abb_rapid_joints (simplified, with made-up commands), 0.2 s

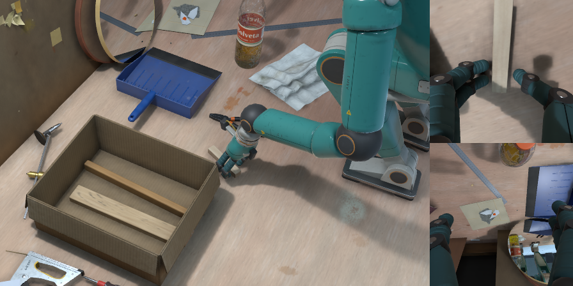R joints 87 51 -35 97 59 -103 -39, 609 -182 349, 0 0 -100, 0 100 0, 126, tips 0 -75 146, 12 74 147, -12 74 147. L joints 26 24 -10 92 14 -54 85, 373 263 24, 21 -7 -98, -40 -92 -3, 32, tips 0 25 146, 12 -24 146, -12 -24 146. Torso joints 7. Camera -2 1287 1407, 25 -59 -77, -90 -44 4
T_ROB_R: MoveAbsJ [87.4,51.4,-34.8,97.5,59.2,-103.1,-39.2], v10, fine, tool0;
T_ROB_R: g_MoveTo 126.1;
T_ROB_R: Set_thumb [0.0,-74.9,145.6];
T_ROB_R: Set_index [11.5,73.6,146.7];
T_ROB_R: Set_middle [-11.5,73.6,146.7];
T_ROB_L: MoveAbsJ [25.6,23.9,-9.7,92.2,14.3,-53.6,85.1], v10, fine, tool0;
T_ROB_L: g_MoveTo 31.8;
T_ROB_L: Set_thumb [0.0,24.6,145.6];
T_ROB_L: Set_index [11.5,-24.2,146.3];
T_ROB_L: Set_middle [-11.5,-24.4,146.3];
Set_torso [7.5];

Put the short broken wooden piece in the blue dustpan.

T_ROB_L: g_MoveTo 23.6;
T_ROB_L: Set_thumb [0.0,19.6,145.6];
T_ROB_L: Set_index [11.5,-20.2,146.3];
T_ROB_L: Set_middle [-11.5,-20.4,146.3];
